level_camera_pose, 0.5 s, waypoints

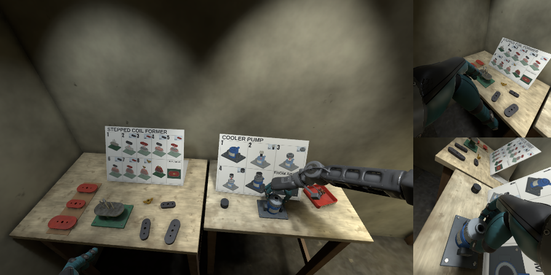R 310 712 464, 0 100 0, -94 0 34, 47, tips 18 14 125, 24 78 125, 6 75 125, -10 43 56. L -215 468 127, 29 78 55, 86 4 -51, 96, tips 15 12 123, 21 -106 124, 4 -106 125, -13 -107 122. Base. Camera 798, 0 62 79, 100 0 0
R578678366500600500406500534047t500500500i500500500m500500500r500500500 L446617282529578555586504449096t500500500i500500500m500500500r500500500 B500500500

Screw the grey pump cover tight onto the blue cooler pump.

R578677366500600501401500515070t497491500i499511500m500515500r500498506
